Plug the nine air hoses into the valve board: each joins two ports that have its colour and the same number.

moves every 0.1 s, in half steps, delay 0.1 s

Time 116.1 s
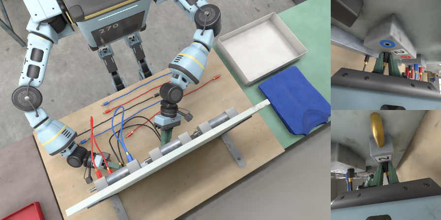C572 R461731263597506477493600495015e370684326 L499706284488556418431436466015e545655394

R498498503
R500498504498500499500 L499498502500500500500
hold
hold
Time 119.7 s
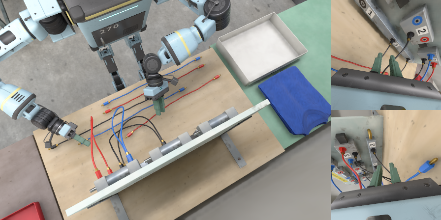C572 R419729289581537455463592510021e322670355 L496708320514568428443446438021e552649400

R494500498501504506500 L502506508503494499500
R493498500501504506500 L501504510503494499500
R492500502502504504500 L501504510503496499500
R495502504504504505500 L501504510501496498500
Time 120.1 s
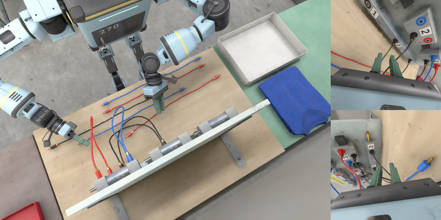C572 R417729289578541453460591512021e321670356 L496709322517569430445448435021e551649400

R498504506504502505500e497506508 L501506510501494498500
R497504505501504506500e495508508 L502504508503494499500e494498498
R491502499501506506500 L501504510503494499500e494490498
R480500494501514513500e494500513 L501506520507488497500e488494497
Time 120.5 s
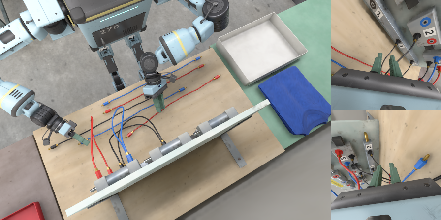C572 R417729290575545452456589514021e320670358 L496709324521570431448449432021e550648399

R468508498506520523500 L504526538512480496500e483504486
R461502501509524530500 L501526543512474496500
R465496503509524530500 L497522541512472496500
R466502504510524528500 L494526539515472495500
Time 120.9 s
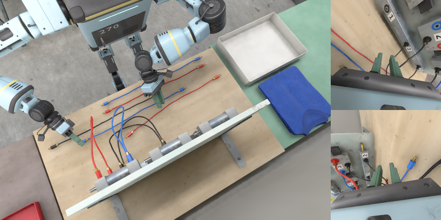C572 R409730290557561444444578527021e319668360 L496715332534575443459457419021e546650396

R465504503510524528500 L493526533515472495500
R464504500508522529500 L491524532513472494500
R466504502509522530500 L491524532513472494500
R465504503510522528500 L491524532512474496500
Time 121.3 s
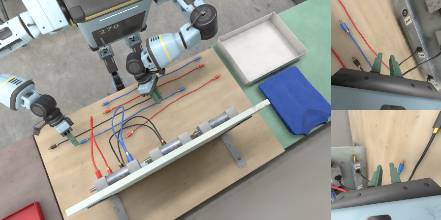C572 R402730290535572441435565540021e319668359 L495720339546578458474466410021e540652392

R465504503510524528500 L491526532514474497500
R465504503509524530500 L489526531514472497500e466514483
R466506502509522530500 L489524528512472496500e459500483
R466510502509524530500 L488524526513472494500e458496484
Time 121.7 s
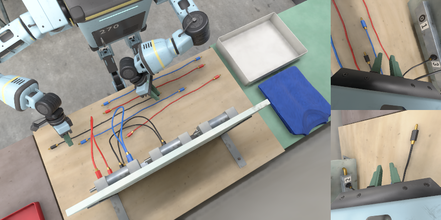C572 R394731290505582443432544558021e323672354 L493726347556580478495477403021e531656387

R465514503509524530500 L488524523515472495500e455496485
R465516503509524530500 L487524520514472497500e457502486
R466516502508522529500 L488524518512474496500e463518488
R466518502508522529500 L487526520512474496500e469530489
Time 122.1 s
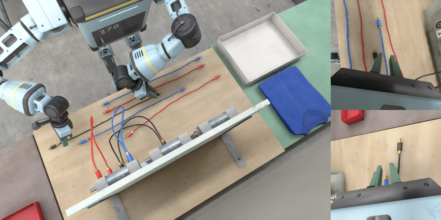C572 R386734291477583449435526572021e329678348 L490732351561579499515487402021e521657384

R465518503510524528500 L487526520512472496500e475538491
R465518503510524528500 L488526518514474497500e472536491
R466516502509522527500 L489524514514474497500e473534494
R473512501506518523500e527524484 L491520503509478497500e474530495
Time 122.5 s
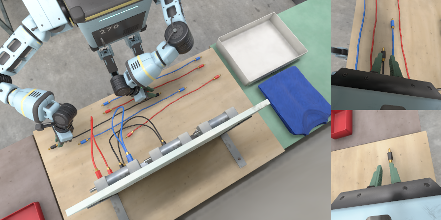C572 R378738291452579461446508584021e336682343 L487737355561577520535497406021e516664382

R480510501507514519500 L493518496508484495500
R486506500504510512500 L498508489506490499500
R493502500 L501502484
L500502488500498500500
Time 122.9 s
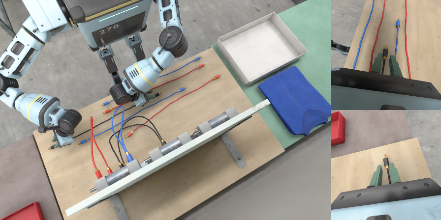C572 R375740291442575468452500588021e339686342 L486739354560575528542500409021e512668381

hold
hold
hold
hold
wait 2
